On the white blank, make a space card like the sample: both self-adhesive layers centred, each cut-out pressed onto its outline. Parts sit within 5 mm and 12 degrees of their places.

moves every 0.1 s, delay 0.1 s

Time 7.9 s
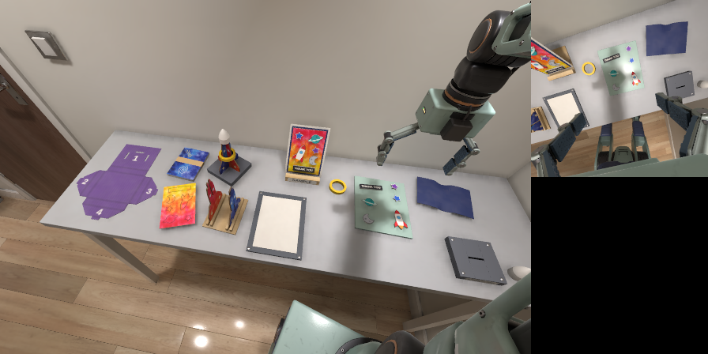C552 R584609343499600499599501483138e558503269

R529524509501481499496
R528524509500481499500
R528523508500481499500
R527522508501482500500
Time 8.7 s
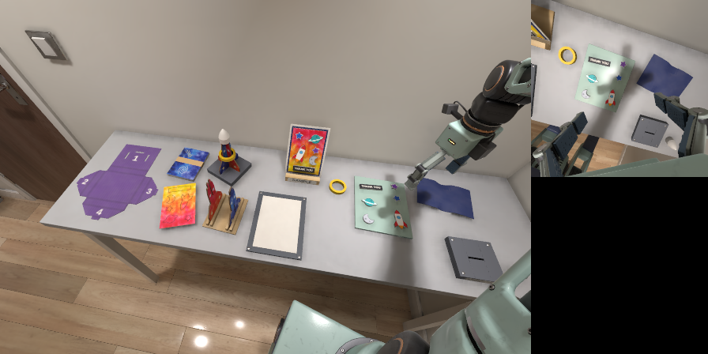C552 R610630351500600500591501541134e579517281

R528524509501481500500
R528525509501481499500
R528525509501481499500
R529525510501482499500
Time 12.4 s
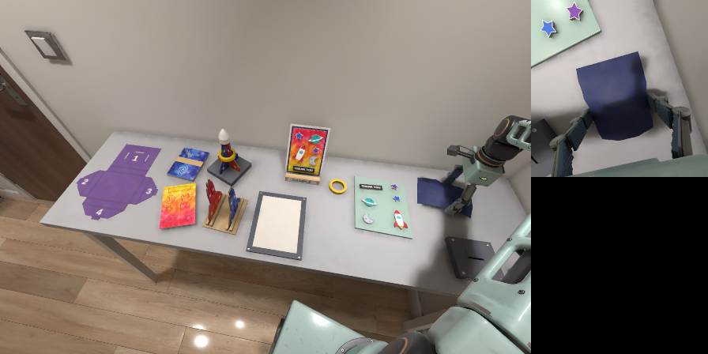C552 R650667363500600500537500593112e606561296

R500467500
R500469500
R500480500
hold
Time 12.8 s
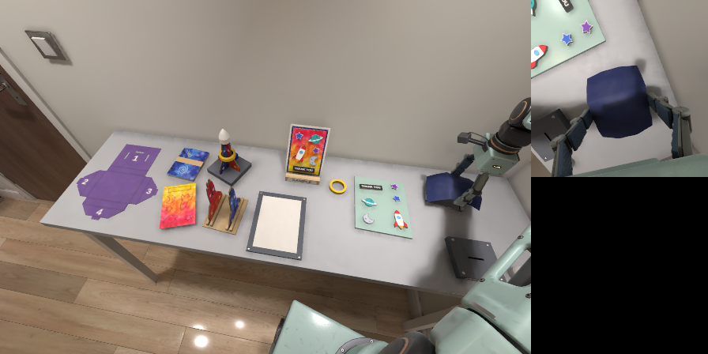C552 R650654363500600500537500593112e605554294

R501500500
hold
hold
hold
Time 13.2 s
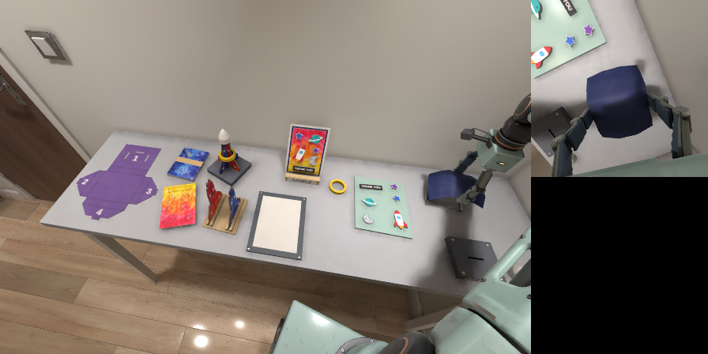C552 R650652363500600500537500593112e605553294

R486492496500503500500
R471483491500507500500
R460478487500510500500
R455480486500511500500e482460484
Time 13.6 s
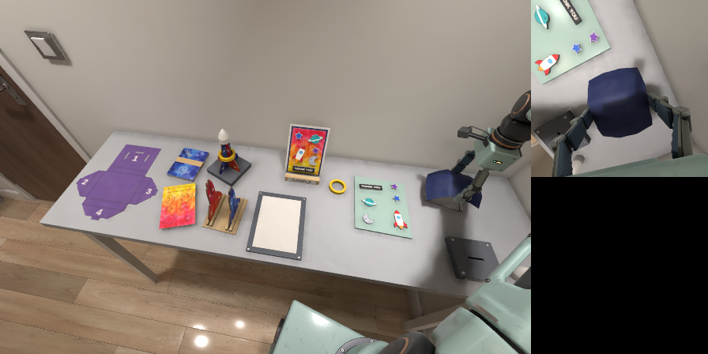C552 R644649361500600500542500591112e602546291

R452485486499511500500e479464486
R450490486499512501500e476468490
R448495487500513501500
R449498487500513501500
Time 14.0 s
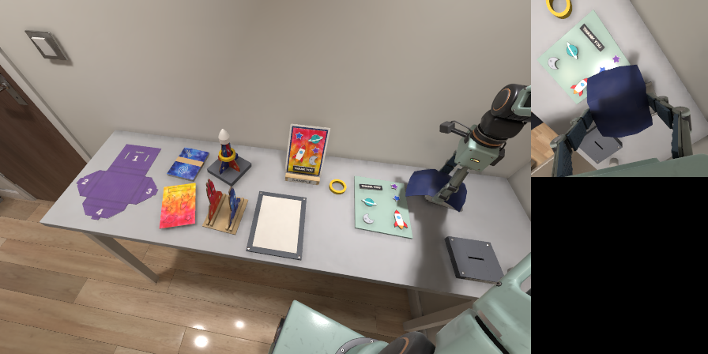C552 R623642355501600500557499582112e592529285

R449501486499514501500
R449502486499514501500
R449502486499514501500
R450501485500514501500
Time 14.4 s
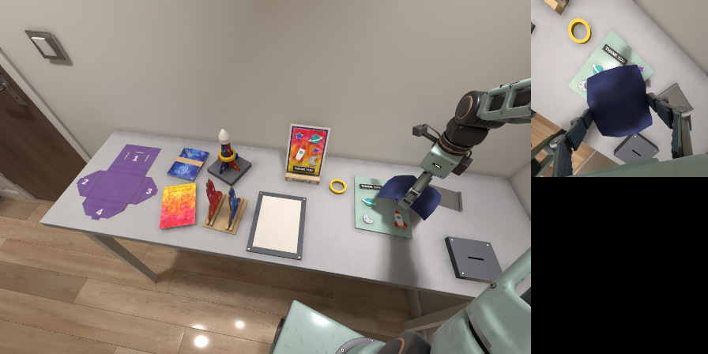C552 R601642349501600500573499568112e580518283

R449499484500515501500
R449496483499515501500
R450495484499515501500
R450494485500514501500
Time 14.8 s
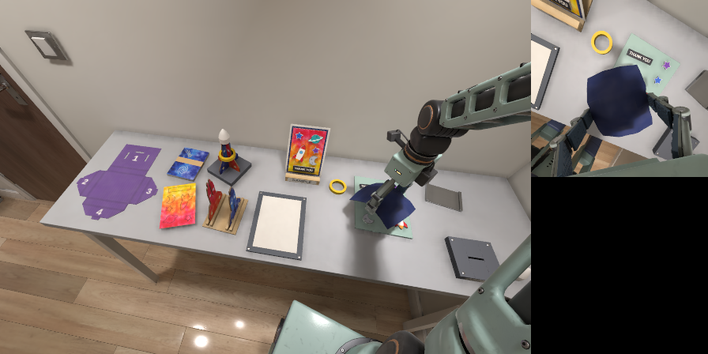C552 R579642342501600500587499550112e567511280

R450494486500514501500
R450496487499514501500
R448499491499514501500
R447502494500514501500
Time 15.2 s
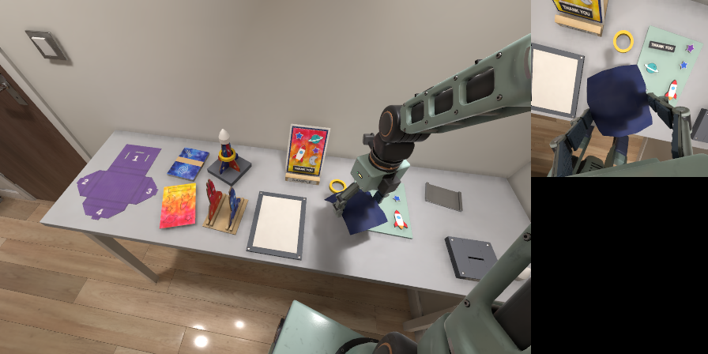C552 R557640336501600500596499529112e555506276

R448506498500514501500
R450510503500514501500
R450514507499513501500
R450518510499513501500
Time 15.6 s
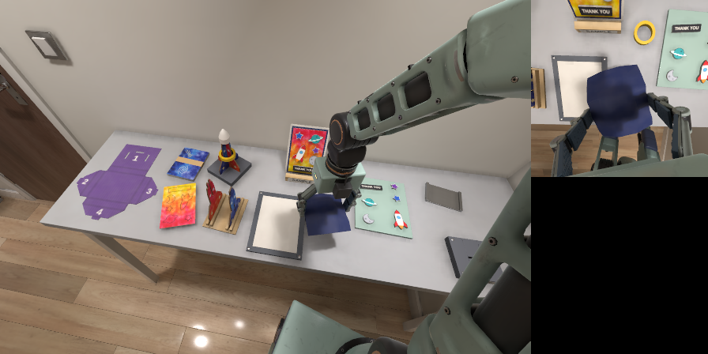C552 R534642335501600500600499508112e546506279

R453520512500512501500
R456521513501511501500
R462520513501509500500
R470517511500507500500
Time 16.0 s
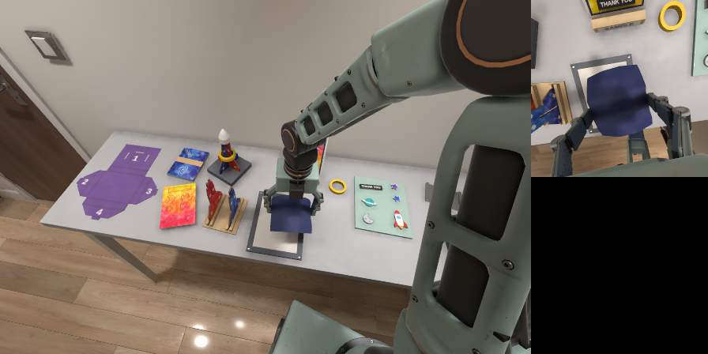C552 R513650340500600499599500490112e537512291

R484509506500504501500
hold
R501500500501500501500
hold
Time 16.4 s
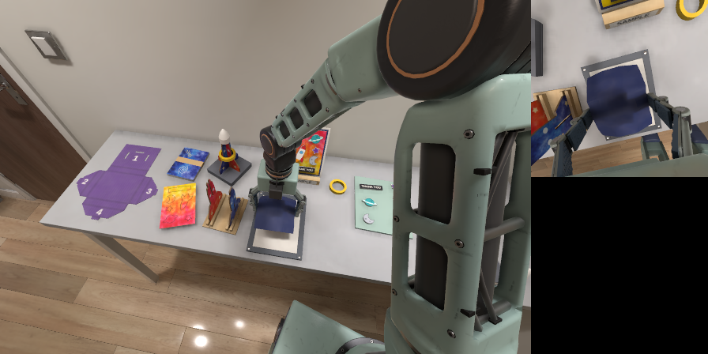C552 R505655343500600499599500483112e531516297

hold
R505504500500501500500
R509510499
R507514495
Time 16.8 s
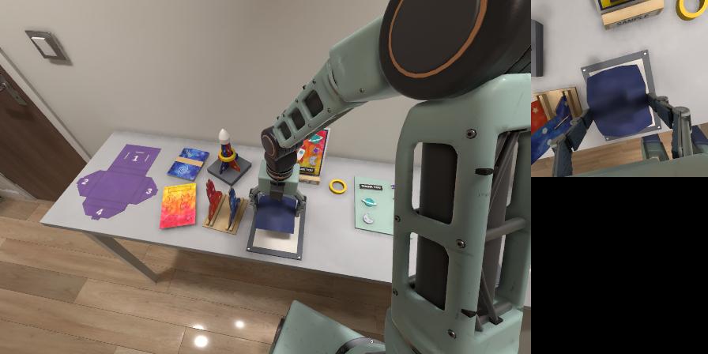C552 R506656343500600500598500483112e532516297

R502515492
R498515490
R498515491
R499512493
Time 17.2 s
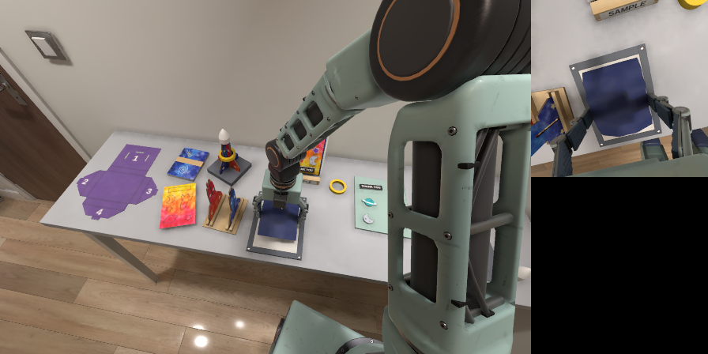C552 R507662340500600499598500482112e531518300

R499511494
R499509497
R499508500
hold
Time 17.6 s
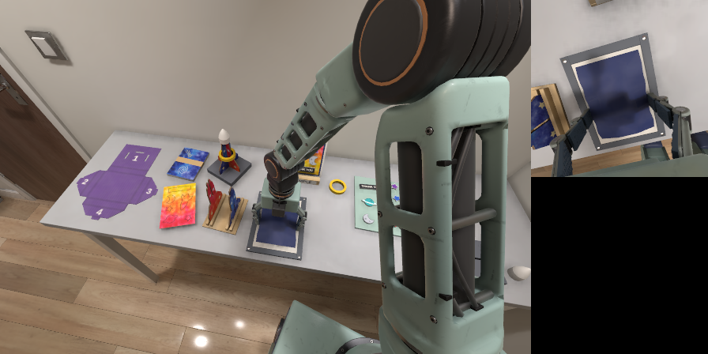C552 R507667338500600500598500482112e529521302

hold
hold
R501502500500500500505
R501501500500500500511
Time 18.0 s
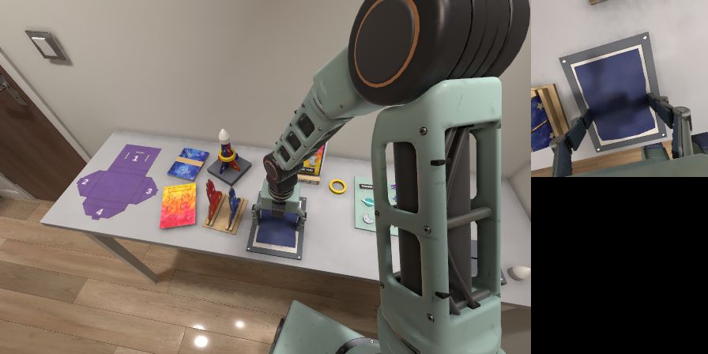C552 R507668338500600500598500482113e528521302

R501502500
R500501501501500500500
R501492506504500500500
R501484510506500499500
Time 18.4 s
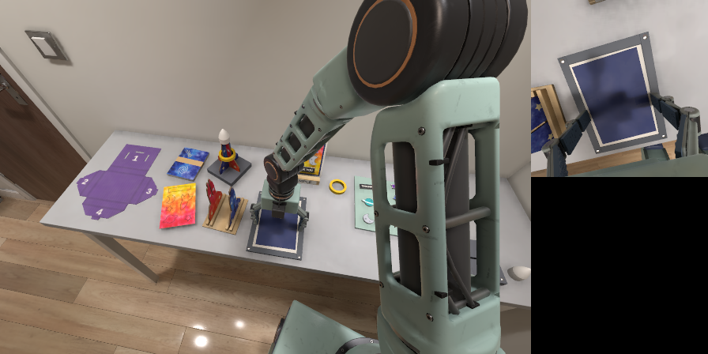C552 R507669338500600500598500482124e528521302

R501487507
hold
hold
R500500500501500500460
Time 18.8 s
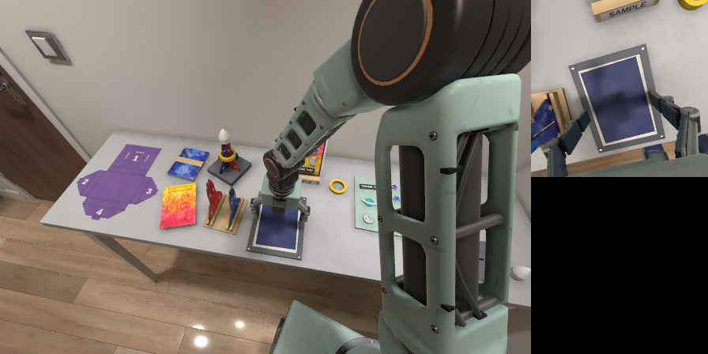C552 R507664341501600505598500482124e527518299

R500500500501500500460
R500500500500500500460
R500500500500500500460
R500500500500500500460
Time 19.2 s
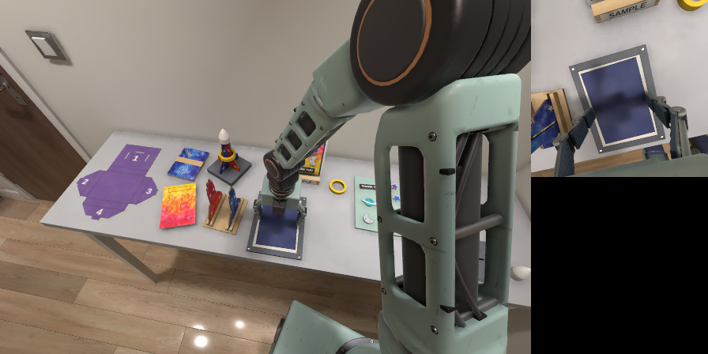C552 R507664341501600506598500482100e527518298

R500500500500500500460
R500500500500500500460
R500500500500500500460
R500500500500500500460
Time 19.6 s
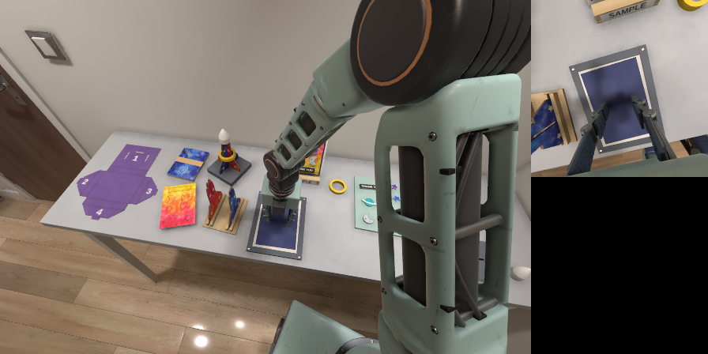C552 R507664341501600506598500482043e527518298

R500500500500500500472
hold
hold
R500501500
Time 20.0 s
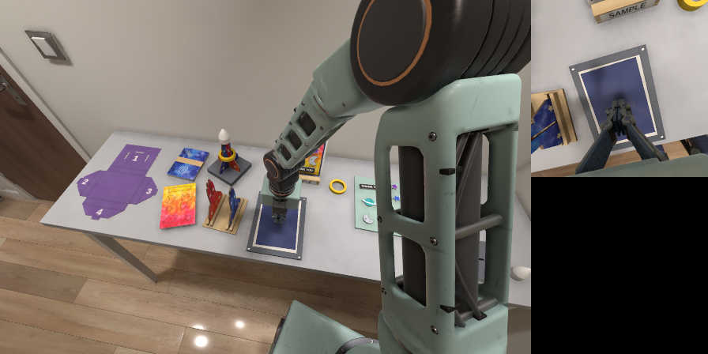C552 R507664341501600506598500482000e527518298

R500505500
R500508500
hold
R499503500
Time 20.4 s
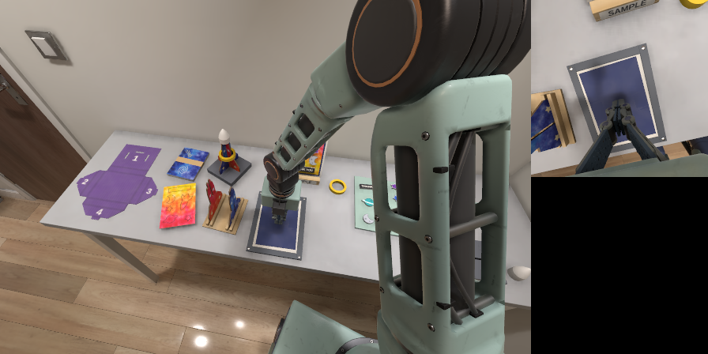C552 R507666341501600506598500482000e526519299

hold
hold
R500496500
R500488500
R501475500500499500500
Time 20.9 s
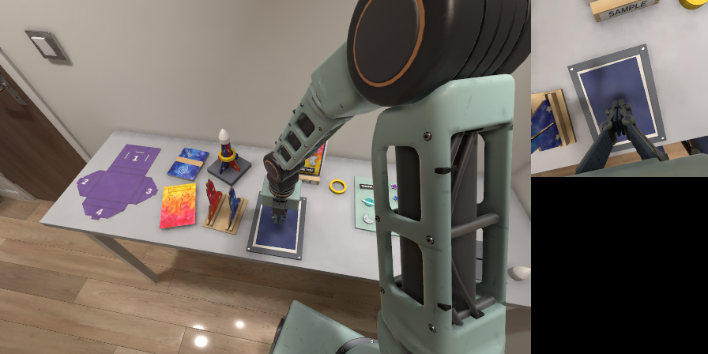C552 R507664341501600506598500482000e526518299

R502465500
R503456500499498500500e520479472
R503452499499497500513
R498449501499497500500
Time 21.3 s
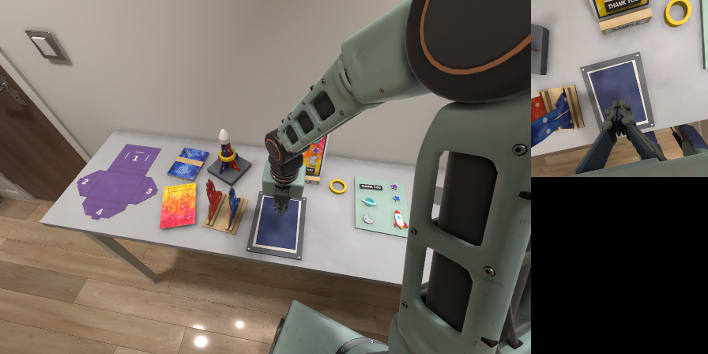C552 R508648341501600506599500485000e532511289

R490451502498497500524
R478457506498497500500
R468464508498497500515
R458474510498496500500
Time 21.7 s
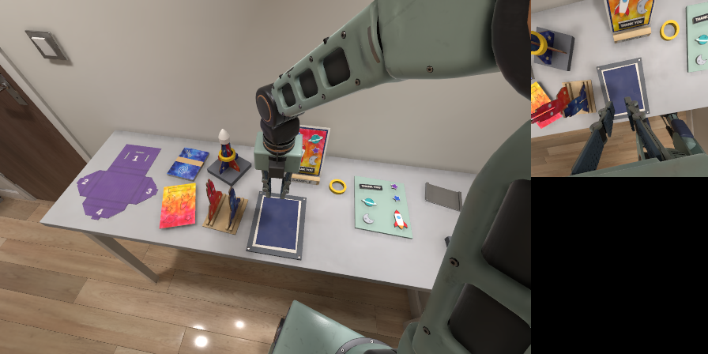C552 R502628342500600505599500489027e534505278

R452482511499496500522
R450489512499497500500
R449492511499497501522
R449495511499496501500
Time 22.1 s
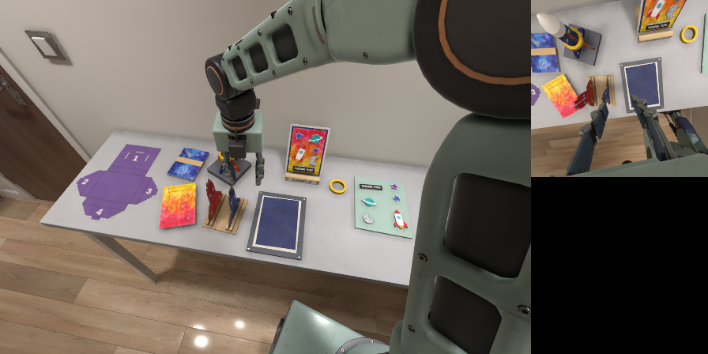C552 R481620347501600502600499494055e529508283

R449496511499496500522
R449498511500496500500
R449500511500496501522
R449502511499497501500
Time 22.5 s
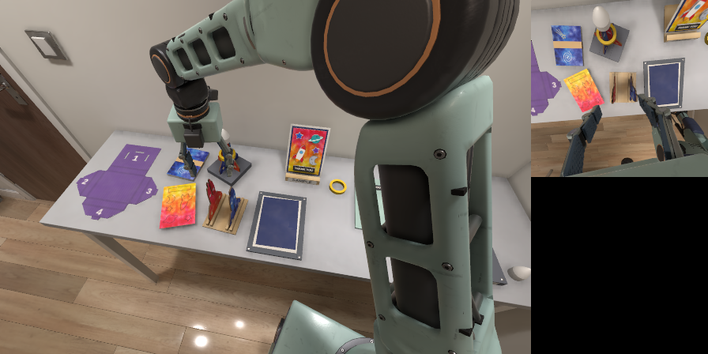C552 R459618352501600501600499500082e518515293

R450505511499497501521
R449510510500496501500
R453515509501496501520
R457525508501497501500
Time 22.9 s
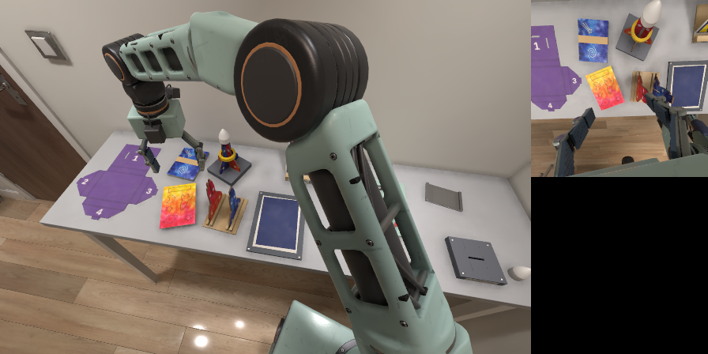C552 R437621356501600499600500506109e504529301

R465534507501497501511
R477542505501497501500
R487548502501497501500
R495551501501497501500
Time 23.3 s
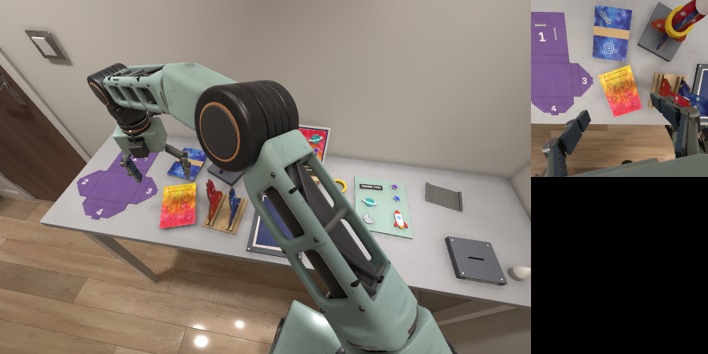C552 R424637359501600500599499510124e491545306

R500550500500497501500
R503544499500497501500
R504535499
R502519499501499500500
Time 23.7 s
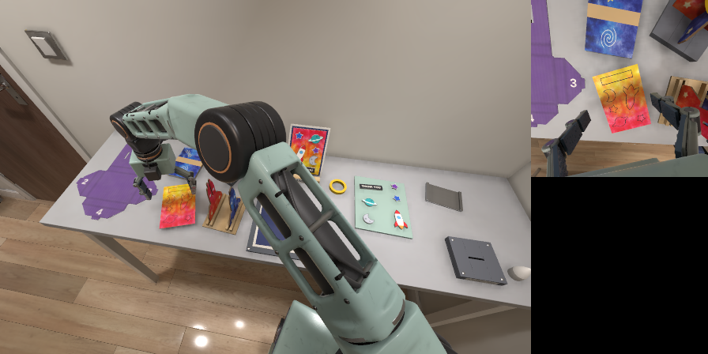C552 R424658358500600499599500515124e488554309

hold
hold
hold
hold
hold
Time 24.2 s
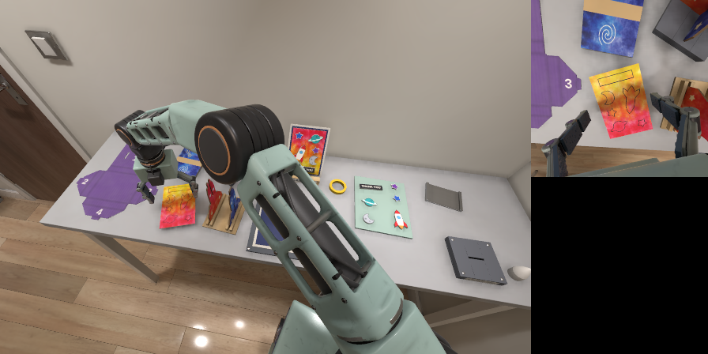C552 R424661358500600500599500516124e488556310

R504509497
R507518495e505502505
R505517496
R501509499
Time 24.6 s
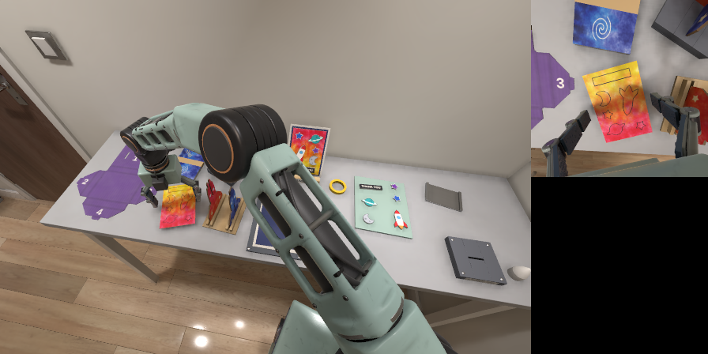C552 R426666357500600500599500515124e489556311

R500503500
hold
R500500500500500500476
hold
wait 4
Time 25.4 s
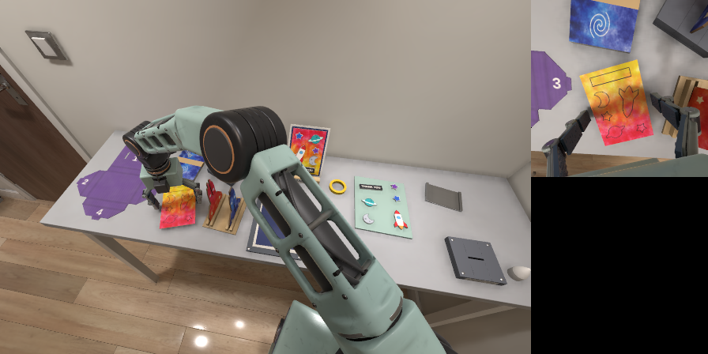C552 R426668357500600500599500515124e489557311

hold
hold
hold
hold
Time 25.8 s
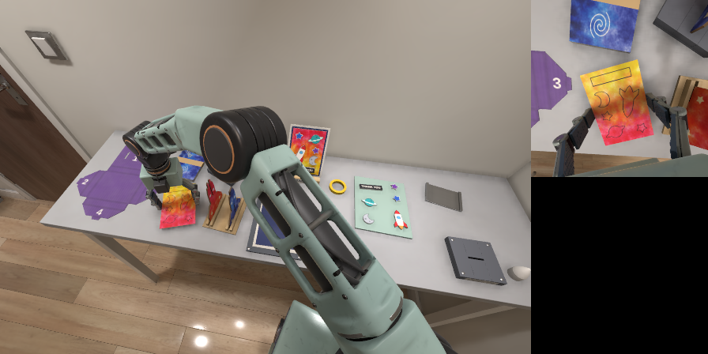C552 R426668357500600500599500515107e489557311

R500500500500500500492
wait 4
R500494500
R500485500
R498474501500495500500
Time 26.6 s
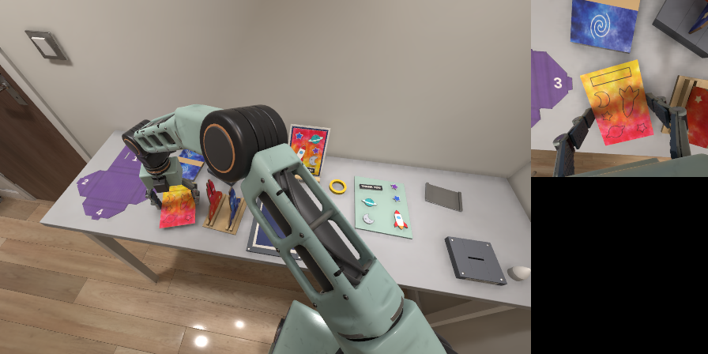C552 R426666357500600500599500515107e489556311

R495467501500489500500
R493461502500485500500
R491457502499482500500
R492457503499481500500
